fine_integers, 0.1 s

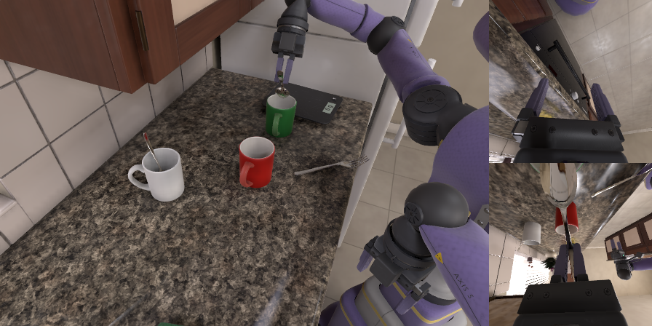R 240 -411 201, 36 44 -82, -80 60 -3, 9. L 276 35 82, 4 1 -100, -18 98 0, 68. Camera 564 167 548, -28 -68 -68, -93 37 1
24042,-41102,20066,-11538,22931,3245,855,27554,3478,8173,-2723,30863,92,6800

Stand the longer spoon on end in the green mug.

23696,-41478,18847,-11260,22408,3556,38,27561,3502,8172,-2724,30863,89,6800
